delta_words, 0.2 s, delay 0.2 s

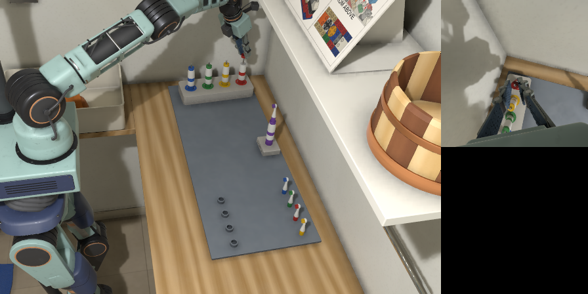R 146 947 1491, 30 91 28, 68 0 -73, 19. Base. Camera 1132, 4 69 72, 100 -6 0

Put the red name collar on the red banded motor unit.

R down 4 close 5 B500500500
